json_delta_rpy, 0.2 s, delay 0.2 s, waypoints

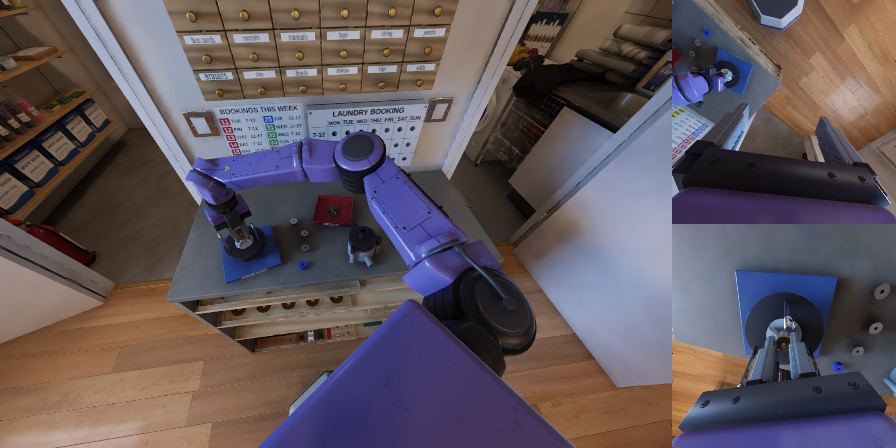R 591 -89 103, 0 0 -100, -5 -100 0, 19. L 540 171 484, 0 0 -100, 0 100 0, 94. Base. Head -40 50. Camera 109 -49 630, 49 -41 -77, -64 -77 0

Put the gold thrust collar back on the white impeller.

{"right": {"position": {"x": 1.2, "y": -0.7, "z": -5.5}, "rotation": {"roll": 0.0, "pitch": 0.0, "yaw": -0.2}, "grip": 0.00}, "left": {"position": {"x": 0.0, "y": 0.2, "z": 0.0}}, "base": {"forward": -0.2, "left": 0.0, "turn_left": 0.0}, "head": {"pan": 0.1, "tilt": 0.0}}
